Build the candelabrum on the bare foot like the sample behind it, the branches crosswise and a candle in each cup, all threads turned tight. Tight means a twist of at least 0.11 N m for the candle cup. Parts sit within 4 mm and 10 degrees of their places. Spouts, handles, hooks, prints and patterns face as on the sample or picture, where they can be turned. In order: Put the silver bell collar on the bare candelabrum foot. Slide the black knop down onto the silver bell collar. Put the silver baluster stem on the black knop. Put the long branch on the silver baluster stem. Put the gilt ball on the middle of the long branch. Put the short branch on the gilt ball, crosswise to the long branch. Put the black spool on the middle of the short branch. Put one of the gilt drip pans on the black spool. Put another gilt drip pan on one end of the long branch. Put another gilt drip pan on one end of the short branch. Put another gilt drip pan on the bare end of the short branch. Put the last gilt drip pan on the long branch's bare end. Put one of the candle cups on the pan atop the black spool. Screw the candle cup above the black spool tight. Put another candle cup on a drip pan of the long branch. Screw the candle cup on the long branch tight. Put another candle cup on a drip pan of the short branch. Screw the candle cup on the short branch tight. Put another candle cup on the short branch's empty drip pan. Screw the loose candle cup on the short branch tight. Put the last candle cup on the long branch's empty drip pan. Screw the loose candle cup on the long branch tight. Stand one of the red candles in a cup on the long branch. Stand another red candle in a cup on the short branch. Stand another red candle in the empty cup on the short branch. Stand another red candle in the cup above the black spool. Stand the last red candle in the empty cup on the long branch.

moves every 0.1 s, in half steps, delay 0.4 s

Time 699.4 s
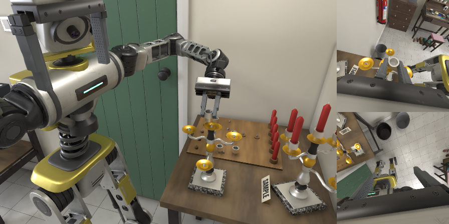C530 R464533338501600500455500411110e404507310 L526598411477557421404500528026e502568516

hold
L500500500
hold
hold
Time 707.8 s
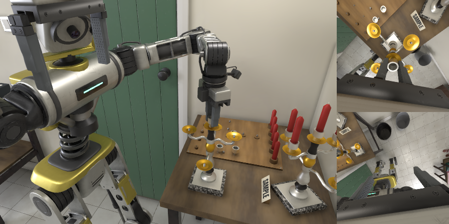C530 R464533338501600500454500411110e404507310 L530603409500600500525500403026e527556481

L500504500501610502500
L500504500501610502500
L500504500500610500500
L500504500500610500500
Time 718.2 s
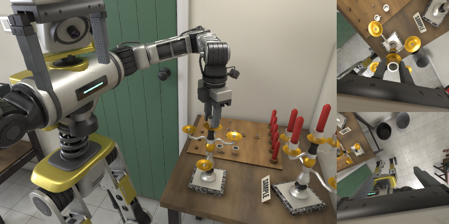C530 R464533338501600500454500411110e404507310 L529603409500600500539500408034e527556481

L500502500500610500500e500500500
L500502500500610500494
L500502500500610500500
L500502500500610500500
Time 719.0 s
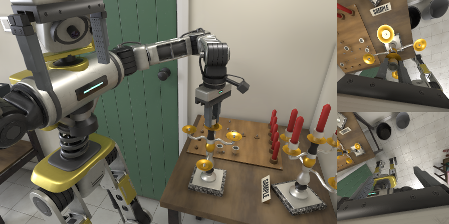C530 R464533338501600500455500411110e404507310 L530603409500600500420500440026e527558481

L500502500500610500500
L498502501500610500500
L498502501500610500500
L498502501500610500500
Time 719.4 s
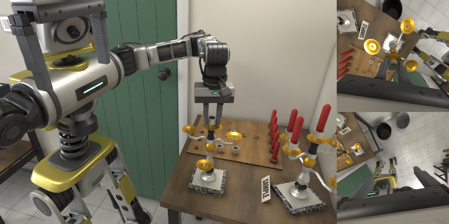C530 R464533338501600500455500411110e404507310 L530603409500600500401500516026e527559481

L498502501500608500500
L498502501501608502500e500498500
L498502501501610502500
L498502501500610500500
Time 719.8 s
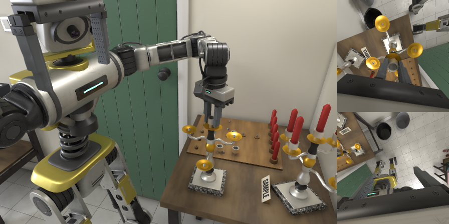C530 R464533338501600500454500411110e404507310 L530603409500600500444500583026e527561480

L498502501500610500500
L498502501500610500500
L498502501500610500500
L498502501500598500510
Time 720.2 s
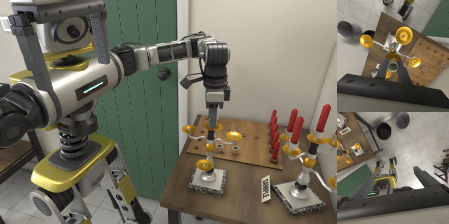C530 R464533338501600500454500411110e404507310 L530603409500600500521500598026e527561480

L498500501500548500508
L500498500500490500500
L500498500500438500500e499492503
L500500500500404500500
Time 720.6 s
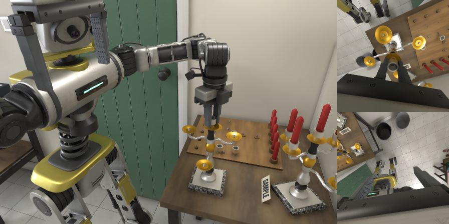C530 R464533338501600500454500411110e404507310 L530604409500600500585500552026e528563480

L500500500500390500500
L500500500500390500500
L500498500500390500500e499490498
L500500500500388500500
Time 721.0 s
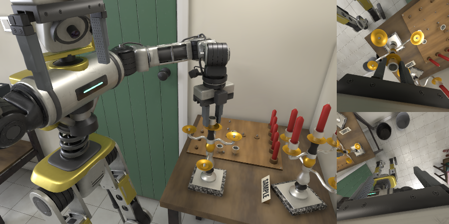C530 R464533338501600500455500411110e404507310 L529603409500600500586500551034e528563480

L501500502500388500500
L500500500500388500500
L500500500500388500500
L500500500500390500500e499490498
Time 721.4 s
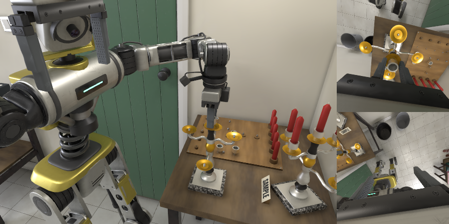C530 R464533338501600500454500411110e404507310 L529603409500600500523500597034e528561480

L500500500500390500500
L500500500500388500500
L500500500500388500500
L500500500500388500500
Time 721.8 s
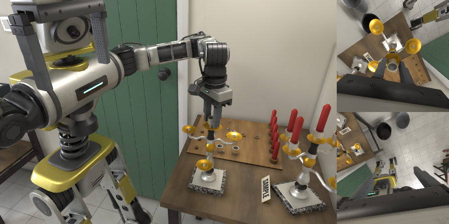C530 R464533338501600500455500411110e404507310 L529603409500600500444500583034e527561480

L500500500500388500500e498488501
L500500500500390500500
L500500500500390500500
L500500500500388500500
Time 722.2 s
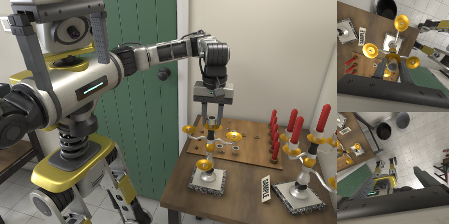C530 R464533338501600500455500411110e404508310 L529603409500600500401500515034e527560480

L500500500500388500500
L500500500500390500500
L500500500502390499500e499492503
L500500500502392499500
